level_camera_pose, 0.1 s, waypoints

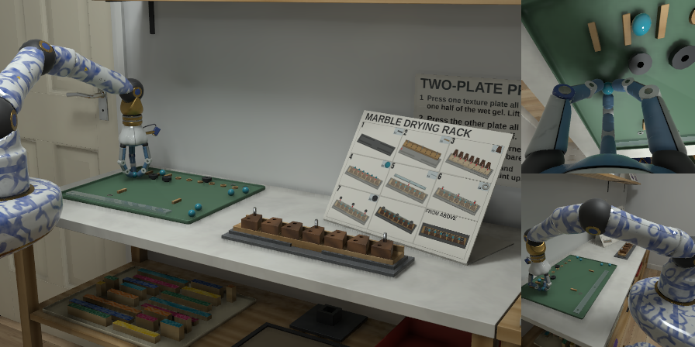R -392 571 2165, -1 100 0, 29 0 -96, 16, tips 0 -16 146, 13 8 146, -13 8 146. Base. Camera 597, 0 26 97, 100 1 0
R402643791499600500529500404016t500500500i500500500m500500500 B500500500

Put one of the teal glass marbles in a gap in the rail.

R404630789499600500530500404001t500505499i493496497m507496497
